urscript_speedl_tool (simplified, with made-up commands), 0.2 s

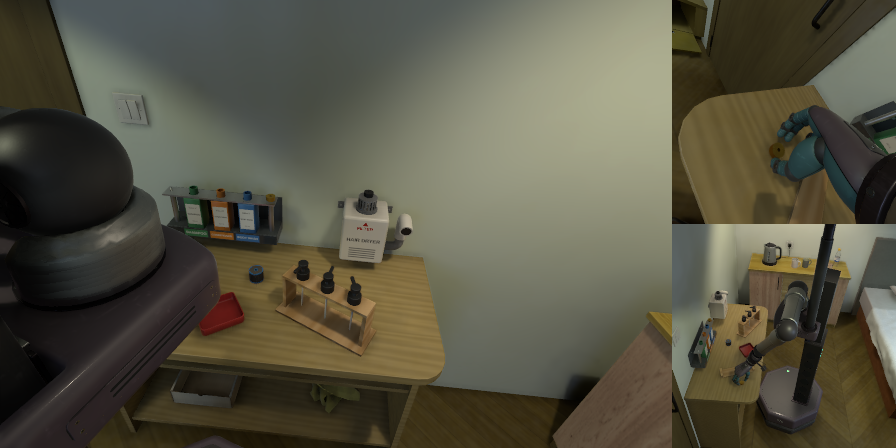R -506 650 597, -1 100 7, -50 -7 86, 35, tips 15 22 124, 24 71 126, 7 72 125, -10 40 66, -21 39 60. Base. Camera 676, 4 55 83, 100 -8 0

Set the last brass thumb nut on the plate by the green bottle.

speedl(in_tool([0.000, -0.002, 0.013, 0.00, 0.00, 0.00]), a=5)
rq_move(162)
set_thumb([0.000, 0.000, 0.000])
set_index([0.000, 0.000, 0.000])
set_middle([0.000, 0.000, 0.000])
set_ring([0.000, 0.000, 0.000])
set_little([0.000, 0.000, 0.000])
set_base([0.000, 0.000, 0.00])
